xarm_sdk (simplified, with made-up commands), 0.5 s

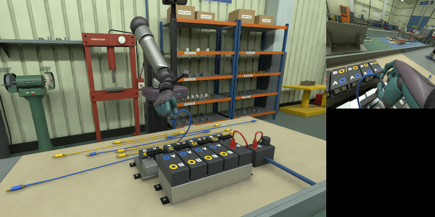R 633 -170 1005, 45 17 -88, 65 -74 18, 2, tips 18 34 106, 20 58 108, 7 45 62, -10 43 56, -22 42 50. Base. Camera 1193 -436 1212, -90 35 -25, 37 93 -3
arm.set_servo_cartesian([633.1, -170.1, 1004.5, 168.2, -26.3, 46.6])
arm.set_gripper_position(18)
arm.move_thumb(17.9, 34.4, 106.2)
arm.move_index(20.0, 57.5, 108.1)
arm.move_middle(6.8, 45.3, 62.1)
arm.move_ring(-10.3, 43.1, 55.5)
arm.move_little(-22.3, 42.0, 50.3)
base.move(0.0, 0.0, 0.0)

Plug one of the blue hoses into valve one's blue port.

arm.set_servo_cartesian([707.3, -62.7, 1032.1, 176.6, -46.3, 29.8])
arm.set_gripper_position(0)
arm.move_thumb(20.3, 48.6, 98.9)
arm.move_index(21.3, 42.4, 97.9)
arm.move_middle(6.8, 45.3, 61.3)
arm.move_ring(-10.4, 42.8, 55.3)
arm.move_little(-21.9, 41.9, 50.5)
base.move(0.1, 0.0, 0.0)
